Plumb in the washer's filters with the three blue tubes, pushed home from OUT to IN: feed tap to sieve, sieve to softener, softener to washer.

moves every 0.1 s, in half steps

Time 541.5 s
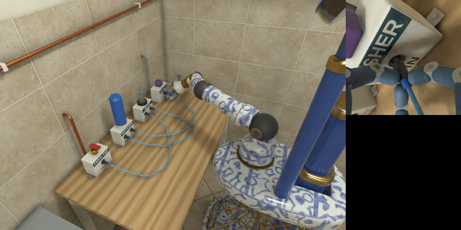C539 R484713575423560523558580483012t500486630i513508630m488504630e533649484

R466500507
R468500504500498500500
Rt500507496
R480502502
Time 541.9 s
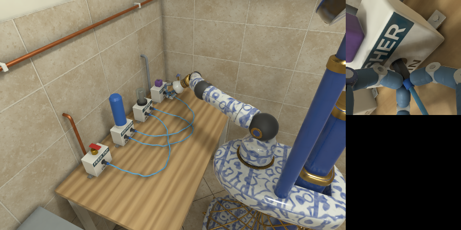C539 R483713576424560522558580483011t500490627i514510630m488507630e534650485

R490504503i483488488
R498504501e499506498
R504504499e497506497
R504502499
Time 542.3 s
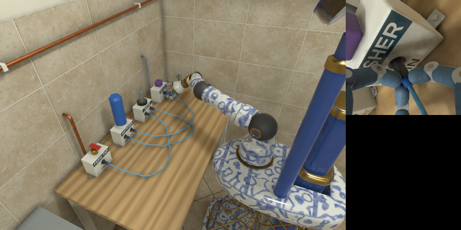C539 R484713576423560522558580483010t500488628i513508632m489504631e533650485

hold
hold
R498502501t500506497i487493490m514494490
Rt500502499i495498497m505498497
R509496495t500499500i501500500m499500500
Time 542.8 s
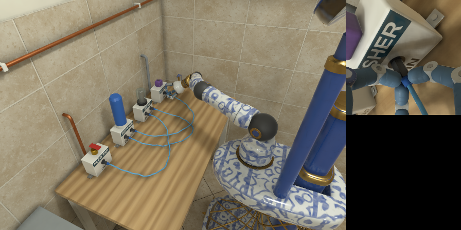C539 R484713576423560522558580483010t500488629i514507632m489504632e533650485

R522488491t500498500i501501500m499501500
R535472484t500497500i502501500m498502500
R542460482t500495501i504503500m495504500
R548448478t500489503i508505501m490507501e489456485
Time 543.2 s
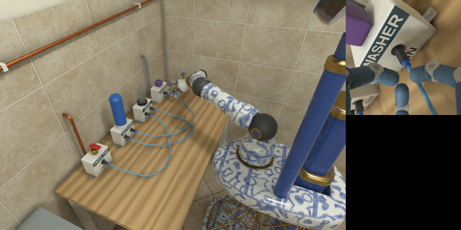C539 R492707572423560522558580483016t500484629i516509632m486506631e531643482

R555436476t500484504i512507500m486510501e490452482
R553434476t500483508i515509507m483511507
R549440477t500484511i514508510m485510510
R542448482t500490508i510506508
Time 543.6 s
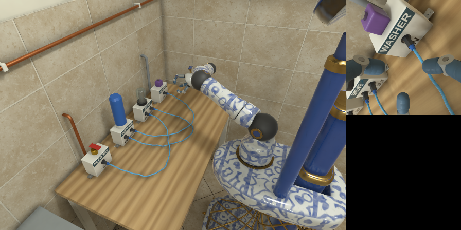C539 R504693567423560522557580483057t500464639i532518640m469518639e530632479

R533456485
R526464489i501501501
R520474491e501488496
R511486496t500499500
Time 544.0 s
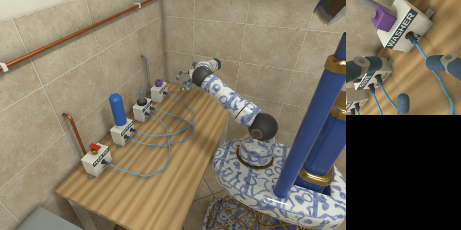C539 R509686564423560522558580483063t500462641i535520642m466520642e531626477

Rt500498500
R500500500
hold
hold
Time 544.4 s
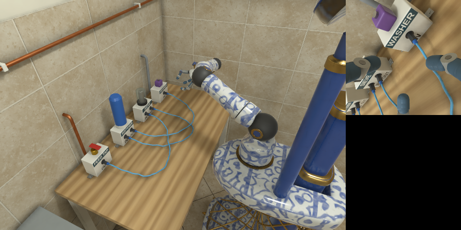C539 R509686564423560522558580483064t500460642i535520642m466520642e531626477

hold
hold
hold
hold
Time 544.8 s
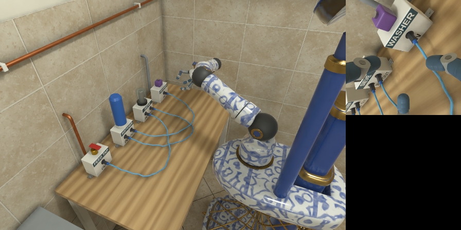C539 R509686564423560522558580483064t500460642i535520642m466520642e531626477

done
